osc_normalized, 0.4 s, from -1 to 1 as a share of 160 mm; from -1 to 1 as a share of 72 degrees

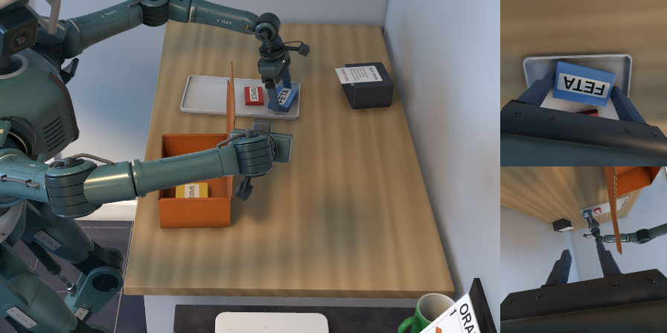R 582 -189 293, 15 87 -48, -99 16 -1, 44. L 646 354 23, 23 -8 -97, -34 -94 0, 96. Base. Camera 521 -1360 1187, 2 77 -64, 100 0 3

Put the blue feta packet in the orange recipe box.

[0.000, 0.000, 0.000, 0.000, 0.000, 0.000, 0.20, 0.000, -0.025, 0.226, 0.000, 0.000, 0.000, -0.59, 0.000, 0.000, 0.000]
